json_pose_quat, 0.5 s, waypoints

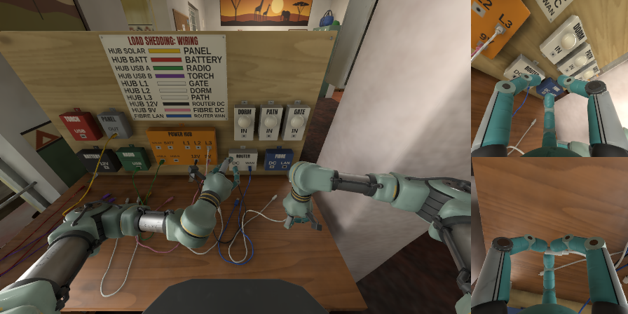R 449 -215 65, 2 -5 -100, 22 97 -4, 10, tips 0 -13 131, 10 4 130, -13 7 132. L 543 22 259, 95 -30 0, -5 -17 98, 32, tips 0 24 146, 21 -12 146, -21 -12 147. Base. Head 0 36. Camera 113 -1 610, 81 0 -59, 0 -100 0
{"right": {"position": [0.449, -0.215, 0.065], "rotation": [0.015, 0.112, 0.993, -0.023], "gripper": 0.010, "thumb": [0.000, -0.013, 0.131], "index": [0.010, 0.004, 0.130], "middle": [-0.013, 0.007, 0.132]}, "left": {"position": [0.543, 0.022, 0.259], "rotation": [0.531, 0.606, 0.367, 0.466], "gripper": 0.032, "thumb": [0.000, 0.024, 0.146], "index": [0.021, -0.012, 0.146], "middle": [-0.021, -0.012, 0.147]}, "base": [0.000, 0.000, 0.000], "head": [0.001, 0.628]}

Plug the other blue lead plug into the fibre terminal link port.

{"right": {"position": [0.409, -0.215, 0.007], "rotation": [0.014, 0.101, 0.994, -0.029], "gripper": 0.000, "thumb": [0.000, -0.009, 0.129], "index": [0.005, 0.006, 0.129], "middle": [-0.004, 0.000, 0.125]}, "left": {"position": [0.544, 0.022, 0.259]}}
